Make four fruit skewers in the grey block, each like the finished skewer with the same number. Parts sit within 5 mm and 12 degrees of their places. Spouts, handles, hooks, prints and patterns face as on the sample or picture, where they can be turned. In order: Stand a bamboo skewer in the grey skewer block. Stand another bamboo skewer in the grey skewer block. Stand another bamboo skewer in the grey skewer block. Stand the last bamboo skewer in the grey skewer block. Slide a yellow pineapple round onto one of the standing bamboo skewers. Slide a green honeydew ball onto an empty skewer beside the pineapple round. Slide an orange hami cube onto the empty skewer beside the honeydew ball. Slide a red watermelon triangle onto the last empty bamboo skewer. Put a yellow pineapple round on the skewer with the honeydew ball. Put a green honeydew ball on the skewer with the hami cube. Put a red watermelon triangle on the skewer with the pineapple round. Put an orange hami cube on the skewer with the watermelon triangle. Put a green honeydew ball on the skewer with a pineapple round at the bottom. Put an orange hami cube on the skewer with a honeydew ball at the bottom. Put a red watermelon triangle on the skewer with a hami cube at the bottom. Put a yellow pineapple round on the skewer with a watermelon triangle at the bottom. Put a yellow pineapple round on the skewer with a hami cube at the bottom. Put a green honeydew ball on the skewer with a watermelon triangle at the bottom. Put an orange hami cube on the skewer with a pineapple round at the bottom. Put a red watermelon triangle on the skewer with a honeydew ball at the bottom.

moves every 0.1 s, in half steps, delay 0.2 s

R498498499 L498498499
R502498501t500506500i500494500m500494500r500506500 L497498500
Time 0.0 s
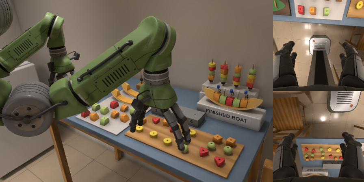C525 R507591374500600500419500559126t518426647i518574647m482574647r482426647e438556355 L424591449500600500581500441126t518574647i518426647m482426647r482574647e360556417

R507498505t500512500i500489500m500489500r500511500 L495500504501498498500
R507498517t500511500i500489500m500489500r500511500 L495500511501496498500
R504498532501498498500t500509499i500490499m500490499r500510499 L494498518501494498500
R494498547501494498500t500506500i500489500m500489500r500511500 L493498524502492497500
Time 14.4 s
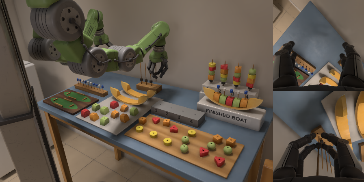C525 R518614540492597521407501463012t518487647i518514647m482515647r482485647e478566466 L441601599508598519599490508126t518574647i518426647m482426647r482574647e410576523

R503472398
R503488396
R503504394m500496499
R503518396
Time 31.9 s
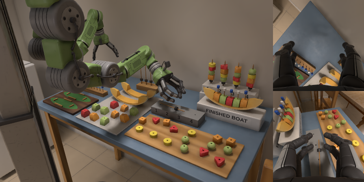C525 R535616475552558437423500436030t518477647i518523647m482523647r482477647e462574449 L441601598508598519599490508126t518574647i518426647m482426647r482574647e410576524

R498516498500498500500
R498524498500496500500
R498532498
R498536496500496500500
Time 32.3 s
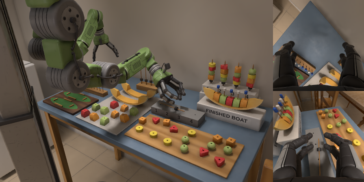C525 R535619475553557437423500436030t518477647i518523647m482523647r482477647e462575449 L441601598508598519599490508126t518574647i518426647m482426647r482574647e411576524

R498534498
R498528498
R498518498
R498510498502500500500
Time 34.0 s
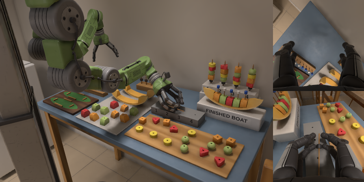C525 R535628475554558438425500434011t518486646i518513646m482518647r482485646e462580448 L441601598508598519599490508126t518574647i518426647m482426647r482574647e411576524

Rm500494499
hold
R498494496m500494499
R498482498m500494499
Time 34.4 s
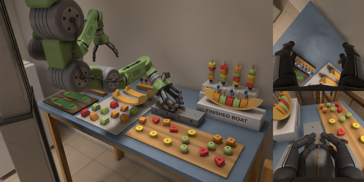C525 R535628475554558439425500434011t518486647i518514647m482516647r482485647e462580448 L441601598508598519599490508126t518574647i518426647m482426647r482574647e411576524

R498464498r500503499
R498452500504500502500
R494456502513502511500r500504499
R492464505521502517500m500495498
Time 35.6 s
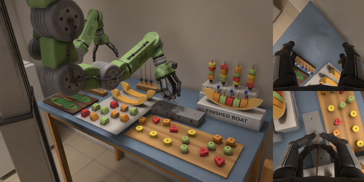C525 R531617479528590467423500436011t518486647i518514647m482514647r482484647e464574442 L441601598508598519599490508126t518574647i518426647m482426647r482574647e411576524

R492504505530502524500r500507497
R492504503530502524500
R490504503528502524500
R490504505529502522500m500494498
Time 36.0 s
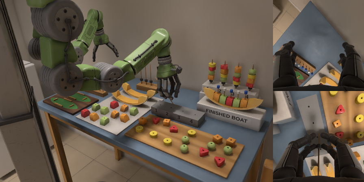C525 R528618481510599488422500437011t518486647i518514647m482515647r482486646e466574438 L441601598508598519599490508126t518574647i518426647m482426647r482574647e411576524

R490504505531502522500
R490506503531502522500m500493497
R492506503530502524500
R492506505530502524500
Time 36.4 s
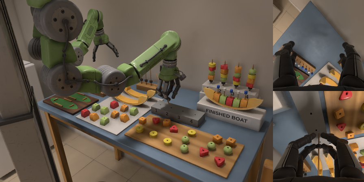C525 R525619484493599510421500438011t518486647i518514647m482515647r482486646e469576435 L441601598508598519599490508126t518574647i518426647m482426647r482574647e411576524

R492506505529502522500m500493498r500507498
R492506503529502522500
R490508503531502522500m500492498
R490508505529502520500
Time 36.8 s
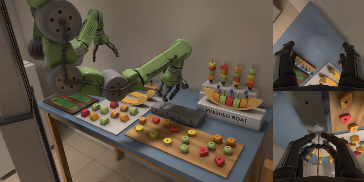C525 R523621486476592532420500440011t518486647i518514647m482515647r482486647e471579431 L441601598508598519599490508126t518574647i518426647m482426647r482574647e411576524

R490508505523502516500
R492508505517502511500e504524494
R494506504510502507500m500492497
Rr500508498
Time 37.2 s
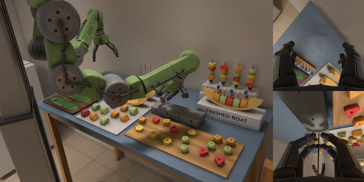C525 R521623488464580549420500441011t518486647i518514647m482515647r482485647e473583428 L441601598508598519599490508126t518574647i518426647m482426647r482574647e410576524

hold
hold
Rm500492497r500508497
hold
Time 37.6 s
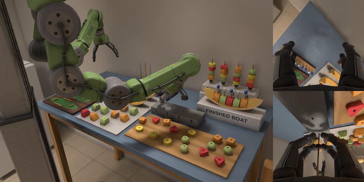C525 R521623488463578551419500441011t518486647i518514647m482515647r482485647e473585428 L441601598508598519599490508126t518574647i518426647m482426647r482574647e411577524

hold
Rm500491497r500508497
hold
Rr500509497
Rr500509496
hold
R498500498500498500500
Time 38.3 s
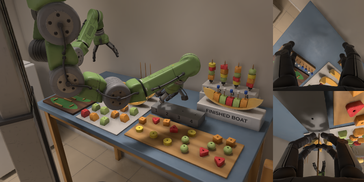C525 R521623488463578551419500441011t518486647i518514647m482515647r482485647e473585428 L441601598508598519599490508126t518574647i518426647m482426647r482574647e411577524

R496502500502492498500
R494504500502486496500
R492506499502482494500
R492506499504482496500m500490496
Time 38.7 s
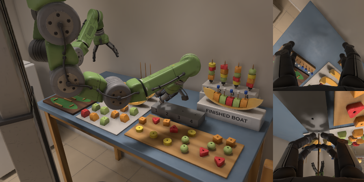C525 R520624488462578550422501438011t518486647i518514647m482515647r482486646e473585428 L441601598508598519599490508126t518574647i518426647m482426647r482574647e411577524

R494506500502490498500
R498506500
hold
R498502498
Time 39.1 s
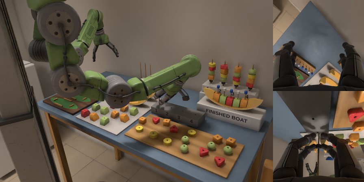C525 R519625488459578547428504431011t518486647i518514647m482514647r482485647e474584429 L441601598508598519599490508126t518574647i518426647m482426647r482574647e411577524

Rr500510497
hold
hold
R502498498
R504496498
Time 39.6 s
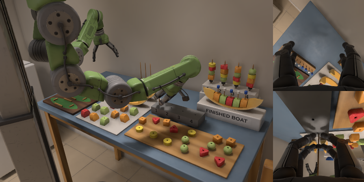C525 R519626488459578547428504431011t518486647i518514647m482514646r482485647e474584429 L441601598508598519599490508126t518574647i518426647m482426647r482574647e411577524

R506496498
R506498498
R502500498r500511496
R498502498m500490497
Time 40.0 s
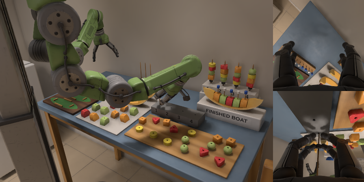C525 R520625488459578547428504431011t518486647i518514647m482514646r482485647e475584429 L441601598508598519599490508126t518574647i518426647m482426647r482574647e411577524

R498506498
R498506498
hold
R500500498
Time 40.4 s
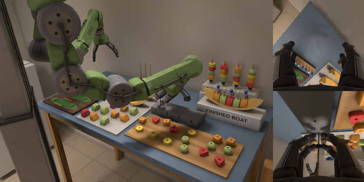C525 R520626488459578547428504431011t518486647i518514647m482514647r482485647e475584429 L441601598508598519599490508126t518574647i518426647m482426647r482574647e411577524

hold
hold
R498504498
R498510500
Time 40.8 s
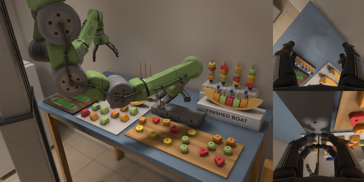C525 R521627488459578547428504431011t518486647i518514647m482514647r482485647e475584429 L441601598508598519599490508126t518574647i518426647m482426647r482574647e411577524

R498510500r500511495
R498506498m500489496
hold
R498502498i500501500r500511496
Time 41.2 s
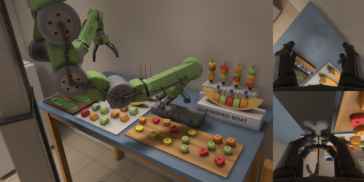C525 R520629488459578547428504431011t518486647i518514647m482514647r482486647e475585429 L441601598508598519599490508126t518574647i518426647m482426647r482574647e411577524

hold
R500502498
Rt500497500i500504500m500492495r500509496
Rt500491500i500511500m500498496r500502497
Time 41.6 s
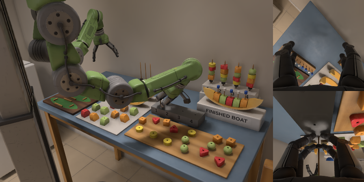C525 R520629488459578547428504431011t518486647i518513646m482515647r482486646e475585429 L441601598508598519599490508126t518574647i518426647m482426647r482574647e411577524

Ri500513500m500501496r500500497
Ri500514501m500502498r500498498
Ri500512502m500502499r500497499
Rm500503500r500496500
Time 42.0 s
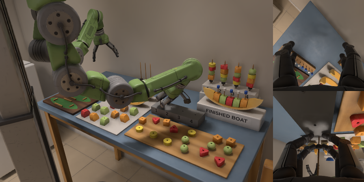C525 R521629488459578547428504431023t518479647i518518645m482516644r482485645e475585429 L441601598508598519599490508126t518574647i518426647m482426647r482574647e411577524

Ri500508502m500505502r500495502
R500496494m500505503r500495503
R507492488i500506502r500496502
R511486485i500502501
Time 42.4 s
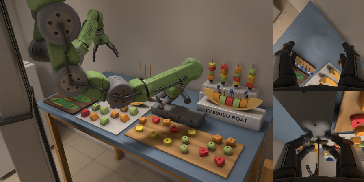C525 R521629488459578547428504431031t518477647i518524646m482519644r482481644e475585429 L441601598508598519599490508126t518574647i518426647m482426647r482574647e411577524

R513480483i500495500
R503478492i500493499
R487480507500500498500
R470478524498504498500
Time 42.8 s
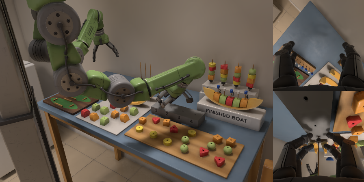C525 R523626486459578547428504431036t518477647i518529647m482523647r482477646e477583428 L441601598508598519599490508126t518574647i518426647m482426647r482574647e411577524

R461474537494508496500
R454474551488514493500
R454472563487522491500
R459470569485526489500
